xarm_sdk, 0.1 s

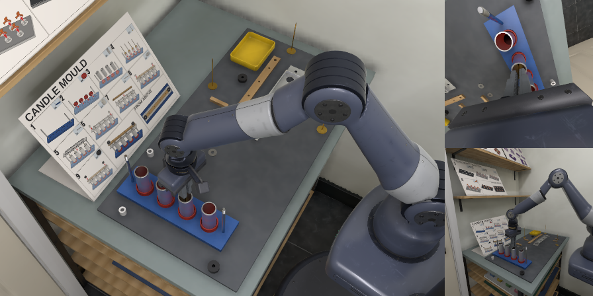R 515 243 137, 0 0 -100, 1 100 0, 6. Base. Camera 102 642 1166, 34 -44 -83, -79 -62 1
arm.set_servo_cartesian([515.1, 242.6, 136.6, 180.0, -0.2, 179.6])
arm.set_gripper_position(49)
base.move(0.0, 0.0, 0.0)

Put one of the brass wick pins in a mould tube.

arm.set_servo_cartesian([515.1, 242.9, 136.7, 180.0, -0.2, 179.6])
arm.set_gripper_position(131)
base.move(0.0, -0.1, 0.0)
